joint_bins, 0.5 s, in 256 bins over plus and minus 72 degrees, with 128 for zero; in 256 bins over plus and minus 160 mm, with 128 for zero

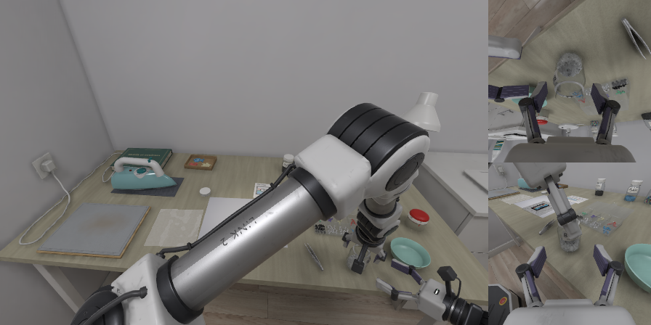R joints 95 -13 58 94 -71 37, 654 94 62, 3 97 -25, 100 -3 0, 82. L joints 125 -14 93 -4 -12 28, 656 172 76, 34 8 -94, -20 98 1, 76. Torso joints 589. Camera 115 69 672, 53 65 -54, 77 -64 0

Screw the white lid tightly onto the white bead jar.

126 127 125 129 129 129 217 138 145 134 116 112 148 203 128
